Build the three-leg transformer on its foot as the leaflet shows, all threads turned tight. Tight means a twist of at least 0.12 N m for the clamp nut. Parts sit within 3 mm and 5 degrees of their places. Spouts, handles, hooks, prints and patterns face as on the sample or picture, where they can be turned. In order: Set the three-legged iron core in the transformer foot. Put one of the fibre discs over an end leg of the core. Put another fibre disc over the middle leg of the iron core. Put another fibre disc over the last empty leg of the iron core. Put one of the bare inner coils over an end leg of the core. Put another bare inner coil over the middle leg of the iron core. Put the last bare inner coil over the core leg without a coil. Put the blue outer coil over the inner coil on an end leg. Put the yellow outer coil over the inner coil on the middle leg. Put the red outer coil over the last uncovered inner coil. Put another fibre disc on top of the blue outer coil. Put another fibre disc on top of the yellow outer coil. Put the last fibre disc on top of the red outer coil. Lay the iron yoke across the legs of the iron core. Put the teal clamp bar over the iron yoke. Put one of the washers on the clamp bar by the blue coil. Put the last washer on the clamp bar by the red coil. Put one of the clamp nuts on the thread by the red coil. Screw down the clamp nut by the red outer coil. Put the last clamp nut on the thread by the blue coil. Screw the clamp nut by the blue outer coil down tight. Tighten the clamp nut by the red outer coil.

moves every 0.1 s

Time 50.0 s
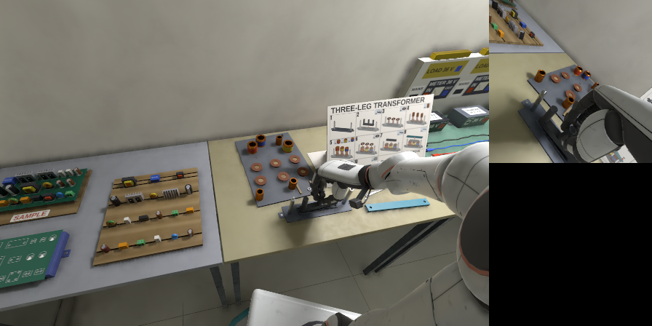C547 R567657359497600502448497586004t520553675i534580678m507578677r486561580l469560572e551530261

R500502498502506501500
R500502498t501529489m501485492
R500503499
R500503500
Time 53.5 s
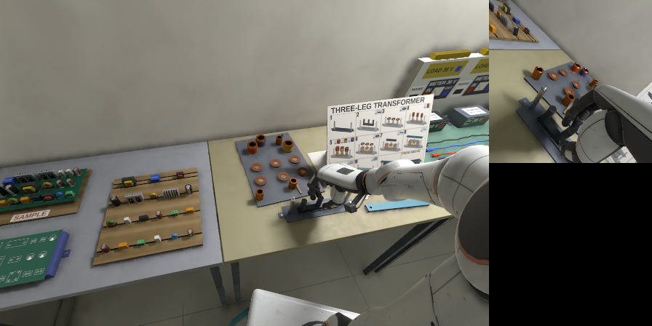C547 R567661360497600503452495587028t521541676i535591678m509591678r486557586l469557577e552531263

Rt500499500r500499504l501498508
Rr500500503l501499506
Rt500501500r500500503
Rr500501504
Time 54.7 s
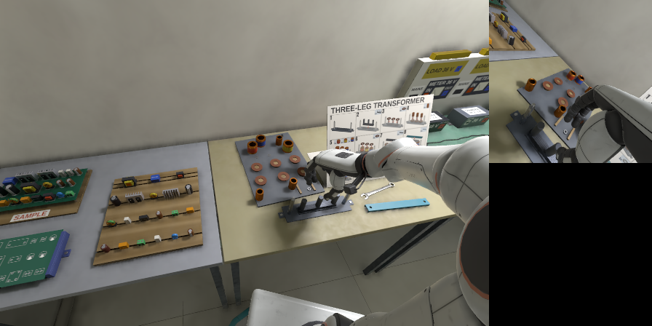C547 R563649366497600503450496586053t521529676i534603678m509603678r486557594l469556584e550530259

R473495542499496499500
R472500545500496500500
R472503545500497500500
R472505545500497500500
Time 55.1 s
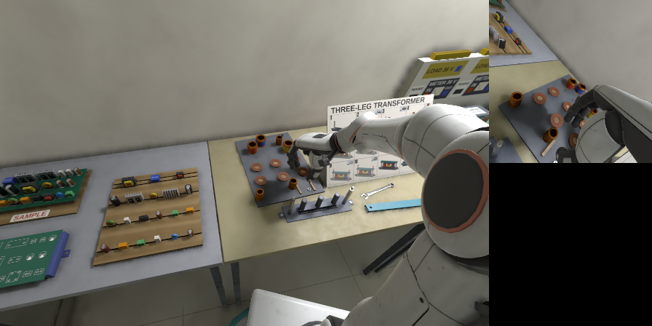C547 R551650385499600500445500584053t521529676i534603678m509603678r486557594l469556584e552532272

R472507545501497500500
R472509545501497500500
R473510544501497500500
R474512543501496500500
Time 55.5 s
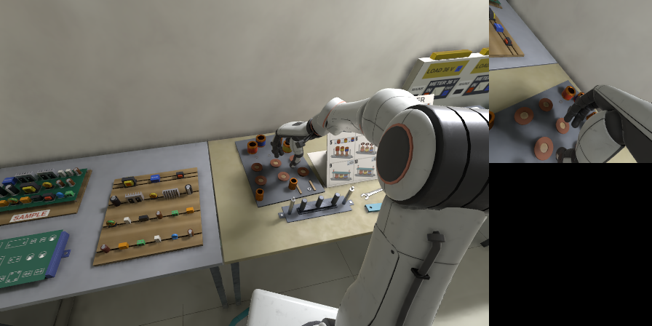C547 R539654404500600498441502581053t521529676i534603678m509603678r486557594l469556584e552538290

R479513534
R486514522502499501500
R494509511
R498504503
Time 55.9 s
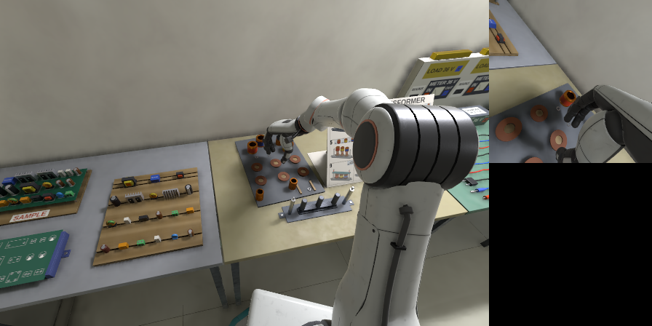C547 R533659413500600498439501579053t521529676i534603678m509603678r486557594l469556584e551544300

hold
hold
hold
hold
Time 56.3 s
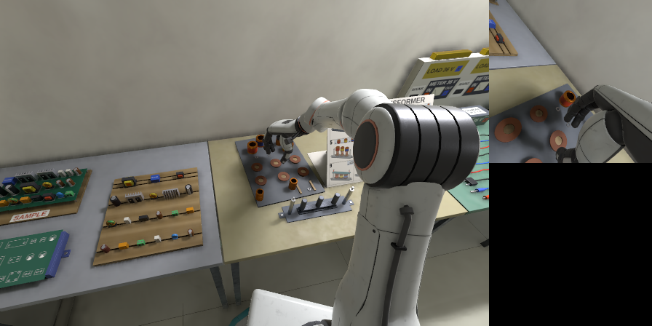C547 R533659413499600499439500580053t521529676i534603678m509603678r486557594l469556584e551544300

R501507500
R501515500
R501520499
R501519499
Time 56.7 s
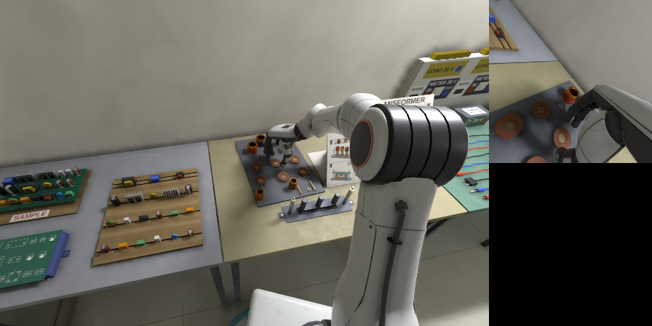C547 R533666413499600499439500579053t521529676i534603678m509603678r486557594l469556584e551546303

R501515499
R501510499
hold
R500500499
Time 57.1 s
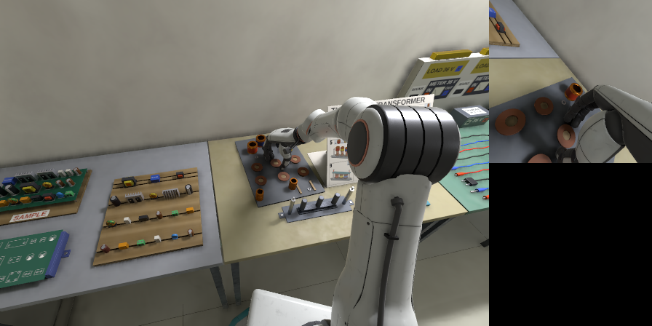C547 R533670413499600499439500580053t521529676i534603678m509603678r486557594l469556584e551548305

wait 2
Rt500505500i500495500m500495500
hold
Rt500505500i500495500m500495500
Rt500504500i500495500m500495500
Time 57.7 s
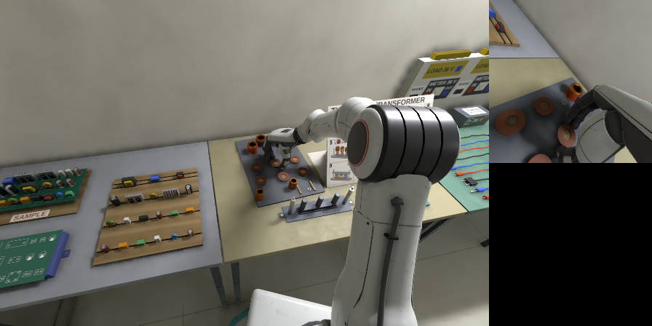C547 R533670413499600499439500580045t521533676i534599678m509598678r486557594l469556584e551548305

Rt500504500i500495500m500495500
Rt500499500i499498500m500499500
Rt501505499i499499499m500499499r500500499
Rt501510498i499497499m499497498r500500496l501500497
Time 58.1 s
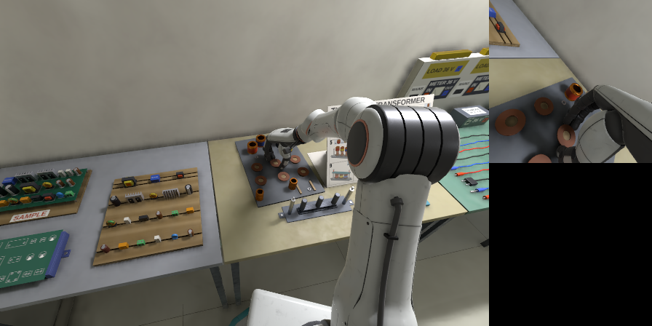C547 R533670413499600499439500580042t521533677i534596678m509596678r486557594l469556584e551548305

Rt501514498i499495499m499495498l501501496
Rr500500496
Rt501512498i499493499m500494499r500500496l501501496
Rr500500496
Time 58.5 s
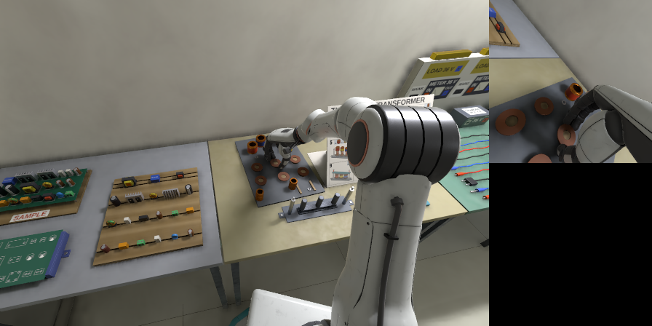C547 R533670413499600499439500580040t521535677i533597678m509596678r486557588l470557579e551548305

Rr500501496l500501497
Rm500494498r500501496l500501497
hold
R502495498t500512497r499501496l500501497
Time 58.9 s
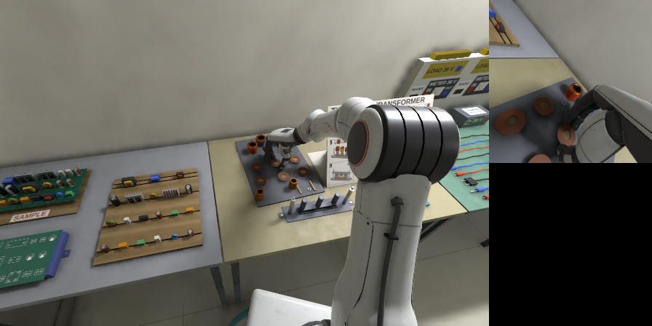C547 R533669413499600499439500580040t521535677i533596678m509595678r486558584l470558575e551548305

R504486495
R511477487t500508499i500495499m500497499r499501497l500501497
R520474476500498500500t501503500i500497500m500498500r500502498
R528475468500497500500t501501500i500498500m500498500
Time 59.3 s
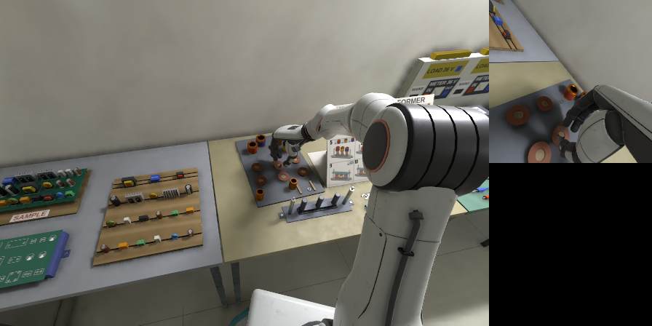C547 R540660406499600500438499578025t522544675i533590677m509590677r486559580l469559572e552543298

R531480465499497500500t500498502i501498501m500498502r500498513l501496512
R521489477499498500500t500499502i501497501m500498502
Rt499500502i501497501m500497501
Rt500504500i500494500m500494500
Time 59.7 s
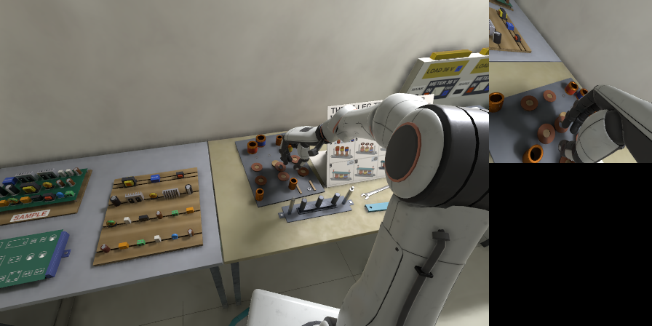C547 R546656399499600500436499577022t521544677i534587679m509587678r486557593l470555584e554539290

R500499499t500506500i500493500m500494500r500500501
Rt500506500i500493500m500494500
Ri500493500m500494500
Rt500505500i500493500m500494500
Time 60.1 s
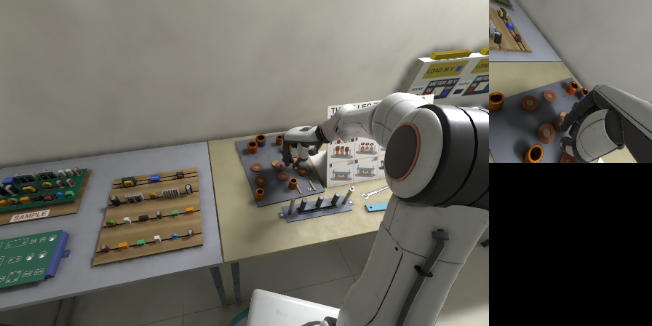C547 R546656399499600500436500577007t521550677i534578679m509579678r486557594l470555585e554539290

Rt500505500i500494500m500494500
R500499499t500502500i500501500m500502500
R496496500t500494500i500514501m500509499
R490491502t500488500i500517500m500515500
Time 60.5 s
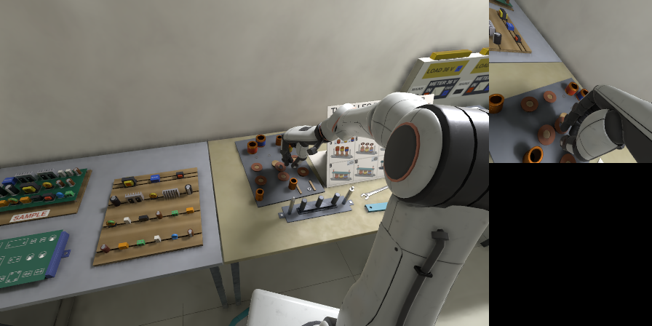C547 R545655399499600499436500577011t522550677i534582679m509582678r486557594l470555585e554539290

R478490506500499500500t500484500i499513499m500517500
R466492509500498500500t500482500i500517499m500518500
R458497511t500486500i500514500m500514500
R455500511501498500500i500511500
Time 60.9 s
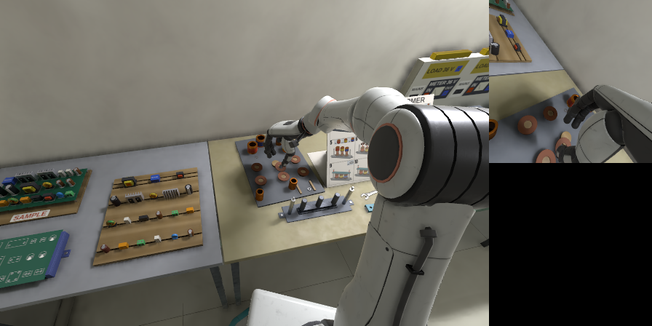C547 R530653404500600499435501576050t521531677i534602678m509603678r486557594l470555585e550539291

R455505510
R458509509501499501500
R468511507501499501500
R481512503
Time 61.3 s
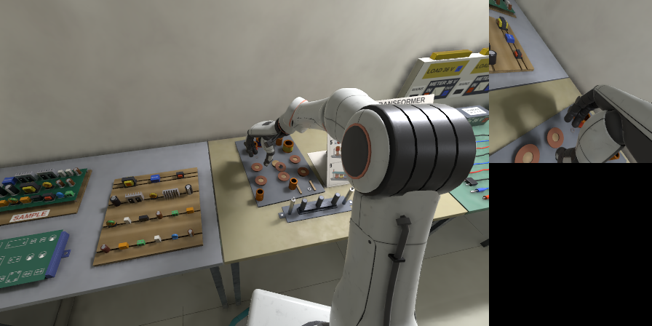C547 R514658407500600499433501574054t521529677i534604678m509604678r486557594l470555585e545542296

R491508500
hold
hold
hold
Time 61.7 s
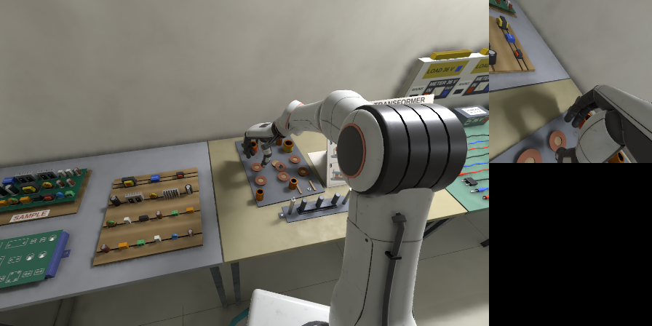C547 R513659407500600500433500574054t521529677i534604678m509604678r486557594l470555585e544542297

hold
R501506499
R501514499500499500500
R502520498
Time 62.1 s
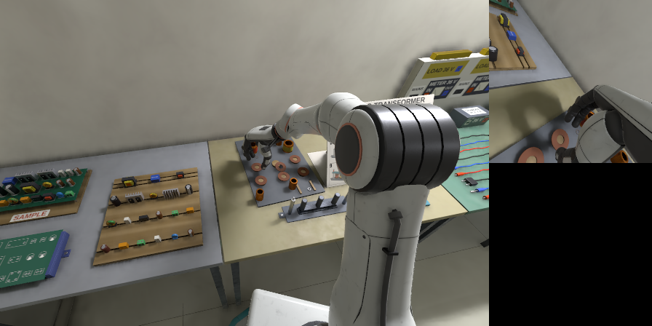C547 R513663407500600500433500574054t521529677i534604678m509604678r486557594l470555585e544543299

R502519498
R501515498
R500509499
R500504499500500500500
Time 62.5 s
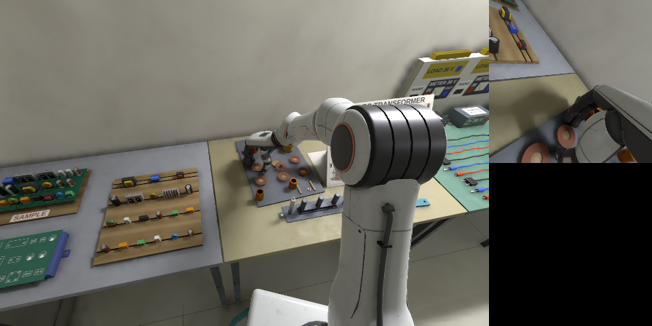C547 R513670407500600500432500574054t521529677i534604678m509604678r486557594l470555585e544545302

hold
hold
Rt500507500i500495500m500495500
hold
Ri500494500m500495500
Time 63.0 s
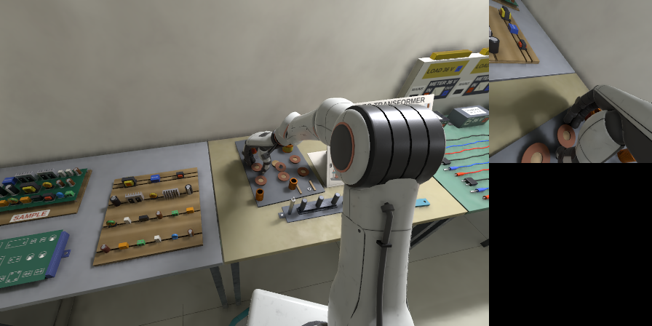C547 R513670407500600499433500574047t521532677i534600678m509600678r486557594l470555585e544546302

Rt500506500i500495500m500495500
Rt500506500i500494500m500495500
Rt500501500i500499500m500495500
Rt500505498i500498499m500499499
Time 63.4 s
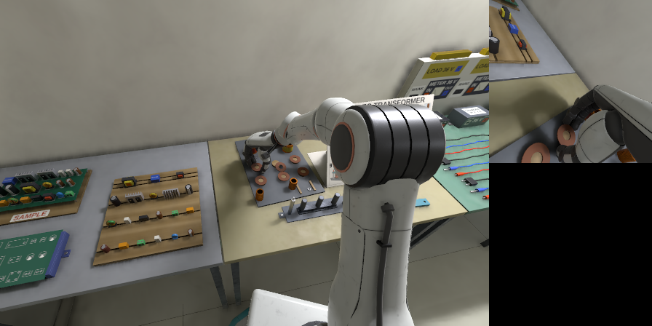C547 R513669407500600499433501574042t521533678i534597679m509596679r486557594l470555585e544546302

Rt501510498i499496499m500497499r500501498l500501498
Rt501515497i499493499m500496498r500500496l501500496
R501499499t501515497i499493499m500494498r500500496l501501496
Rt501515497i499492498r500500496l501501496
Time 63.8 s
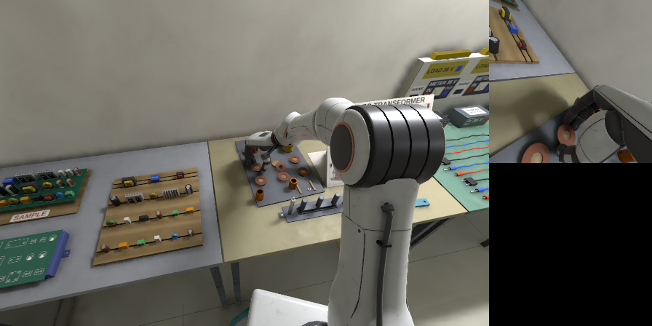C547 R513669407500600499433500574040t521535677i534597679m509596678r486557590l470556581e544546302

Rr500500496l501501496
Rt501514497r500501496
Rr500501496l500501497
Rr500501496l500501497
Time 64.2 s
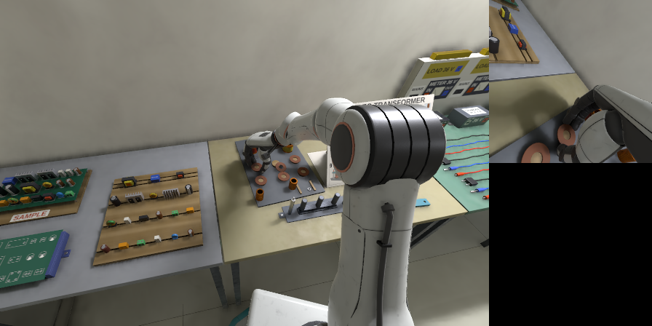C547 R513669407500600499433500574040t521535677i534596678m509596678r486558585l470557577e544545302

R502494498
R505485496r500501496l500501497
R514477491
R526474483
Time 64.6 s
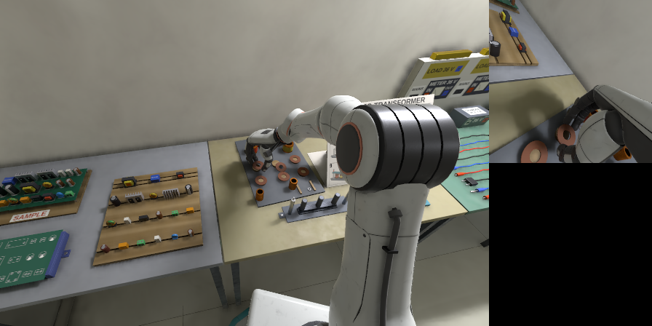C547 R516664406500600500433500574040t521535677i534596678m509596678r486559581l469559573e545543298

R536477477r499502499l500501499
R542481474499499500500
R544486472499498500500
R545488471499498500500
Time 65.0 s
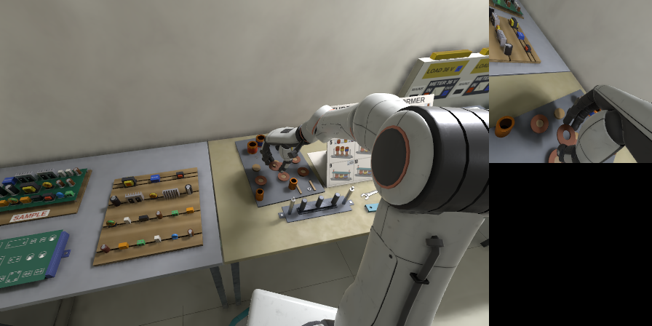C547 R532656395499600501432499573040t521535677i534596678m509596678r486560580l469560573e550537287

R544490471499498500500
R544491471499498500500
R544493470498498500500
R544493470498498499500
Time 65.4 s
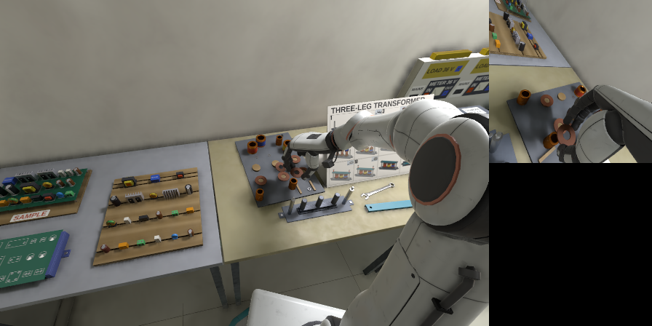C547 R551652384498600501430498571040t521535677i534596678m509596678r486560580l469560573e554534279

R544493470498498499500
R544494469
R544495469499498499500
R542497470
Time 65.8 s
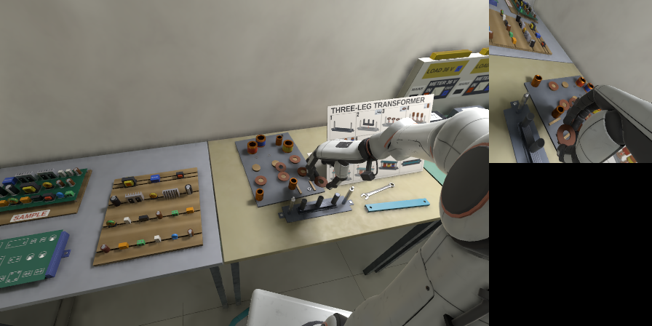C547 R570649371499600501428498569040t521535677i534596678m509596678r486560580l469560573e557533272

R535501475498499500500
R524505482498499500500
R513507490
R505504496
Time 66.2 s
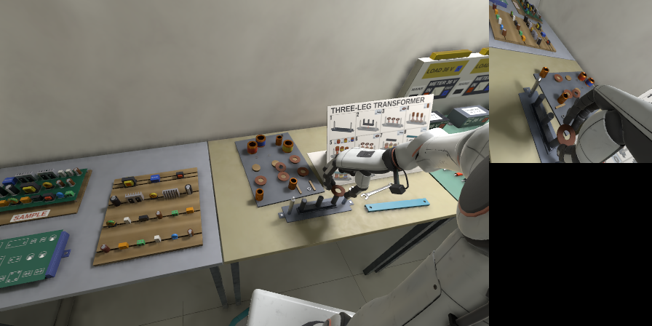C547 R581651363498600501427498568040t521535677i534596678m509596678r486560580l469560573e560533272

hold
R500499499
hold
hold
